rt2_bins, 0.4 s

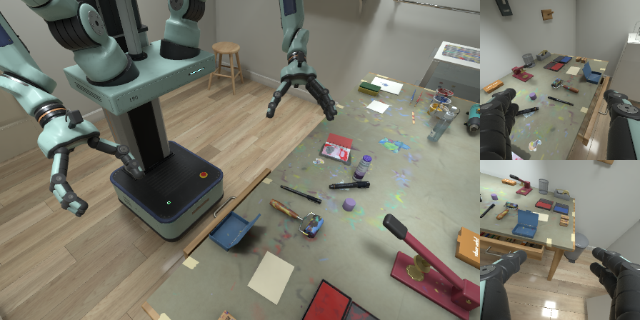R 518 -468 941, 81 -2 -59, 9 -98 15, 119, tips 0 -73 177, 15 69 178, -15 69 178. L 712 50 967, 54 -71 -44, -81 -58 -6, 152, tips 0 92 177, 15 -91 178, -15 -91 178. Camera 956 -590 1371, -43 60 -68, 79 61 4

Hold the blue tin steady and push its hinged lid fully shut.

0 167 156 109 134 158 126 58 128 121 127 128 137 128 128 137 128 157 77 119 157 137 153 0 128 128 128 128 128 128 128 128 128
